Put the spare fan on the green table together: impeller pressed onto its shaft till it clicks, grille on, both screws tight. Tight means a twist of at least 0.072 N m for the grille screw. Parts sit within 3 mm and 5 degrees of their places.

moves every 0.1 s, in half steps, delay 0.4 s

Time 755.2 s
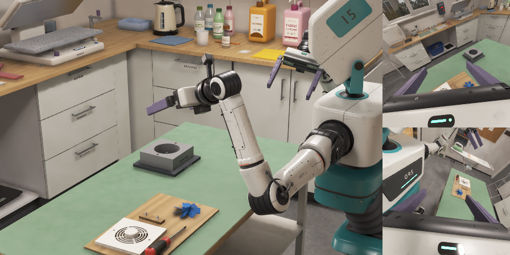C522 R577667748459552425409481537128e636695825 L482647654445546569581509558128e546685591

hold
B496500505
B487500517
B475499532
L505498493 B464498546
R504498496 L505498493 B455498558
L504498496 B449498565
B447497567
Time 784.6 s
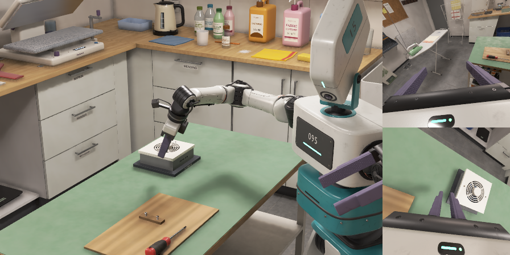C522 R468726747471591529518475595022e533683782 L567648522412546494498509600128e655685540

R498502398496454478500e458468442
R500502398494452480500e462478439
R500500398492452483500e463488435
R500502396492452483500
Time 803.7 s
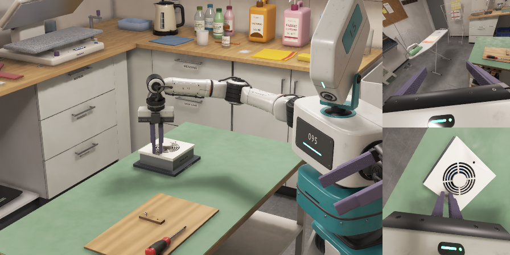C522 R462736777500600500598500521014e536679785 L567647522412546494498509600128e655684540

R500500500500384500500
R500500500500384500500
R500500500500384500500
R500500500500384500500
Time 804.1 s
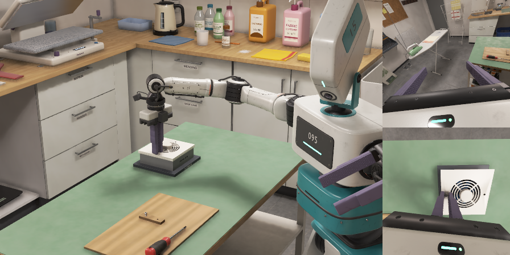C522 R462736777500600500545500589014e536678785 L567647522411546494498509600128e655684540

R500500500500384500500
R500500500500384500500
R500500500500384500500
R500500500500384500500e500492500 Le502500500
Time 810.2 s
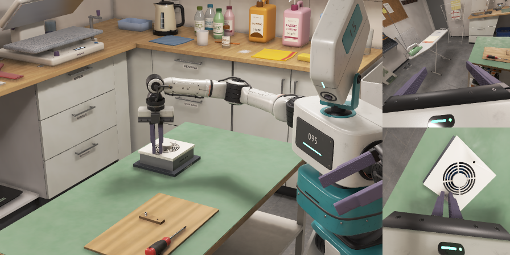C522 R462736777500600500598500521014e536678785 L567647522412546494498509600128e654685540

R500500500500384500500
R500500500500384500500
R500500500500384500500
R500498500500384500500
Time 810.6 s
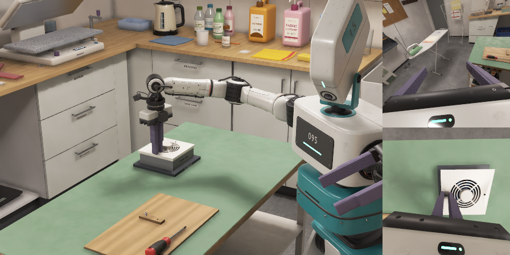C522 R462736777500600500545500589014e536678785 L567648522412546494498509600128e654685540

R500500500500384500500e500494504
R500500500500382500500
R500498500500384500500
R500500500500384500500
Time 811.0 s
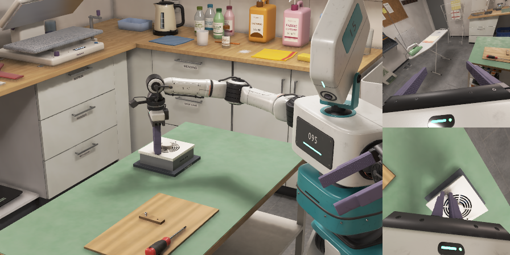C522 R462736777500600500459500591014e536678785 L567647522412546494498509600128e654685540

R500500500500384500500
R500500500500384500500
R500500500500384500500
R500500500500384500500
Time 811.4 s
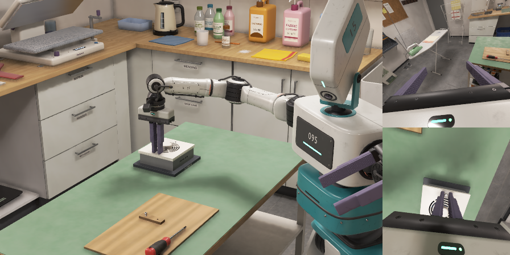C522 R462735777500600500403500525014e536678785 L567647522412546494498509600128e654685540

R500500500500384500500
R500500500500384500500
R500500500500392500500
R500500500500434500500
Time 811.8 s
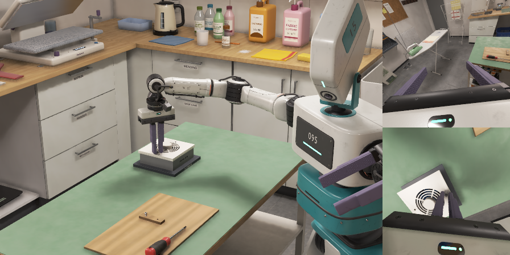C522 R462735777499600500420500440014e537678786 L567647522412546494498509600128e654685540

R500500500500478500500
hold
hold
R500500500502500500486
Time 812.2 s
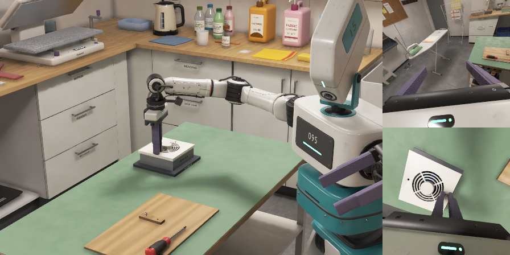C522 R462735777499600500489500401014e537678786 L567647522412546494498509600128e654685540

hold
hold
hold
hold
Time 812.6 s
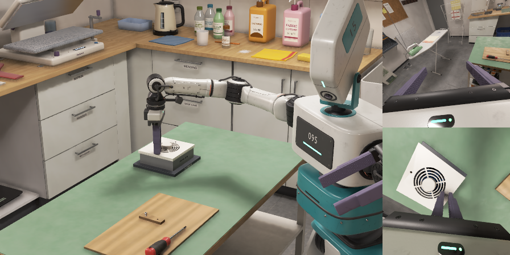C522 R462735777500600500493500400014e537678786 L567647522412546494498509600128e654685540

hold
R500500500500508500500e500492500 Le502500500
R500500500500550500500
R500500500498594500500
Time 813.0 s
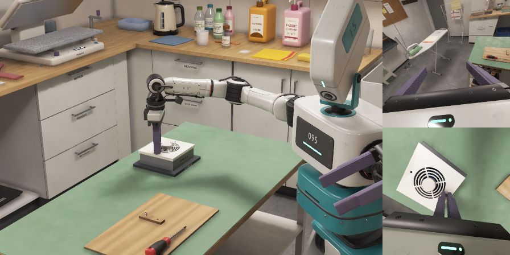C522 R462735777500600500493500400008e536678785 L567647522412546494498509600128e654685540

R500500500498612500500
R500500500500616500500
R500500500500616500500
R500500500500616500500
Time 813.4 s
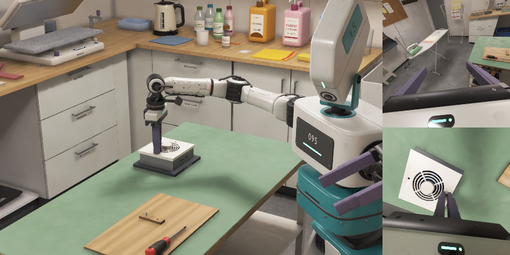C522 R462735777500600500457500410008e537677786 L567647522412546494498509600128e654685540

R500500500500616500500
R498500500500616500500
R498500500500616500500
R498502500500616500500e500496502
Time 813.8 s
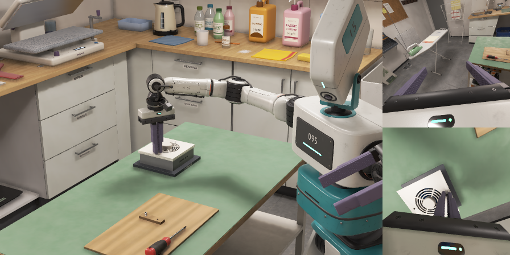C522 R462735777500600500403500477008e536678785 L567647522412546494498509600128e654685540

R498500500500616502500
R498500500500616502500
R498500500500616500500
R498502500500616500500
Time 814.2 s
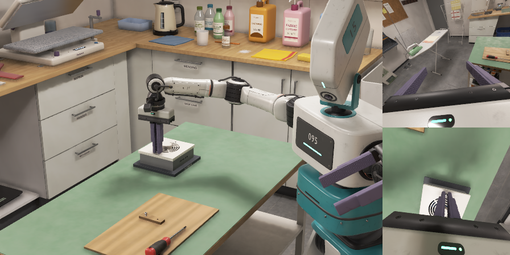C522 R462735777500600500428500569008e536678785 L567647522411546494498509600128e654685540

R498502500500616500500
R498500500500616500500
R498502500500616500500
R498502500502616500500
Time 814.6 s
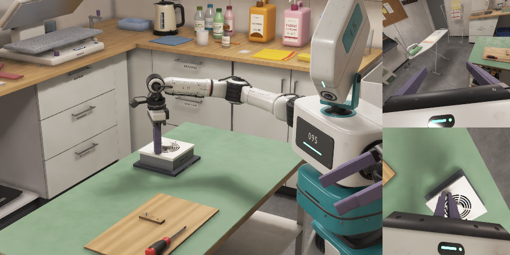C522 R462735777500600500498500600008e536678785 L567647522411546494498509600128e654685540

R498502502502616500500e500496502
R498502502500616500500
R498502502500616500500
R498502502502616500500
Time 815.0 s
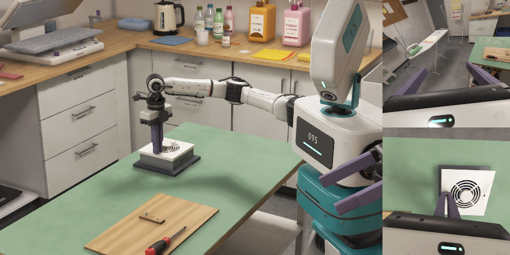C522 R462735777500600500576500565008e536679785 L567647522411546494498509600128e654685540

R498502502502616500500
R498502502500618500500
R498502502500618500500
R500502502500608500510
